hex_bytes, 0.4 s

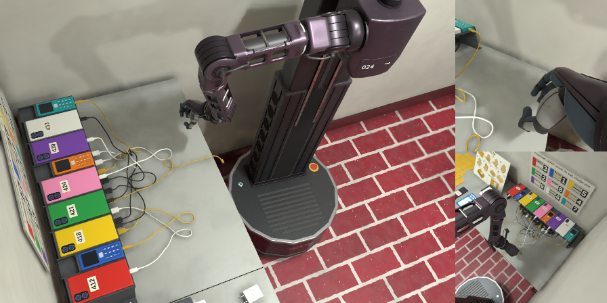R 21 1324 930, -39 91 -16, -38 0 93, 12, tips 14 22 91, 14 57 92, 6 36 62, -8 34 56, -18 32 50. Base. Camera 1450, 11 84 53, 99 -12 0

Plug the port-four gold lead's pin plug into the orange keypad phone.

7D97E77FF8527FC759E2D7FF81B7F98027DB7F9800800800800800800800800800800800800
